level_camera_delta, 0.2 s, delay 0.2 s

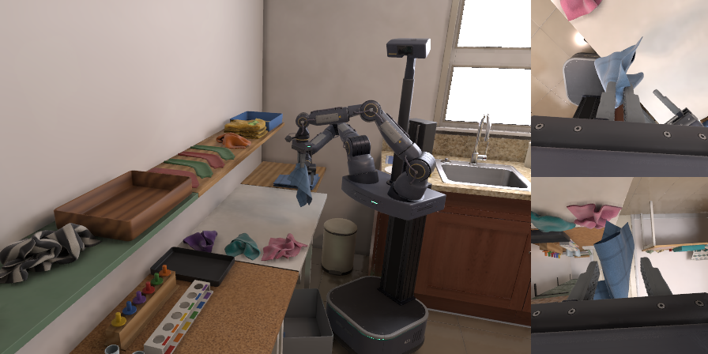R 228 712 1971, -7 46 -89, 100 0 -8, 54. L 185 578 1849, 0 100 0, -50 0 86, 10. Base. Camera 1670, 0 33 94, 100 -1 0

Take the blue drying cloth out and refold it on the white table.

R505497486501500499500 L497500501500536500495 B500500500
